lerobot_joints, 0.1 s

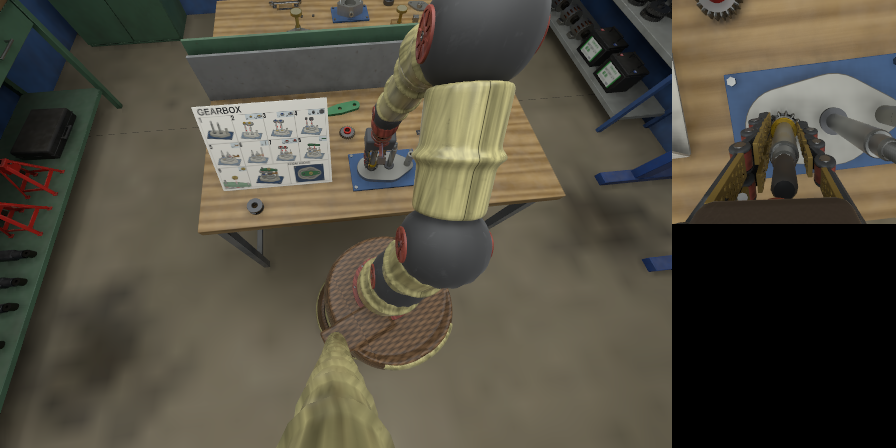R joints 28 1 35 113 -1 20 -1, 442 -220 74, 15 -9 -98, -45 -89 1, 30. Torso joints 196. Camera 23 163 841, 32 -17 -93, -47 -88 0
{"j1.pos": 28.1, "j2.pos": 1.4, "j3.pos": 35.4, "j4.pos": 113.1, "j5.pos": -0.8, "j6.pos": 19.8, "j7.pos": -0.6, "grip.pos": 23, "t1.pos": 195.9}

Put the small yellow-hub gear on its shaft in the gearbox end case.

{"j1.pos": 28.0, "j2.pos": 1.2, "j3.pos": 35.6, "j4.pos": 113.2, "j5.pos": -1.2, "j6.pos": 19.2, "j7.pos": 0.4, "grip.pos": 34, "t1.pos": 195.8}
